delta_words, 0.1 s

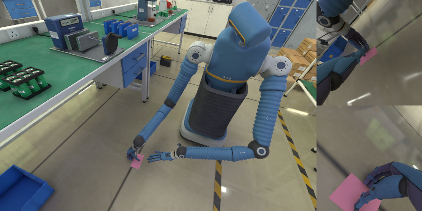R -106 1157 593, 30 94 -16, -91 33 26, 46, tips 15 11 144, 22 72 142, 6 72 142, -10 73 137. L 129 1129 569, -9 100 1, 99 10 -7, 31, tips 62 -121 83, 27 -161 111, 4 -172 117, -18 -162 112. Camera 1181, 5 67 75, 100 -8 0

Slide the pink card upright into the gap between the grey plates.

R right 1 down 2 tipaway 0 open 2t500501500i500501501m500502501r500500500 L left 19 down 33 away 5 cw 1 open 1t500500501i500500500m500500500r500500501
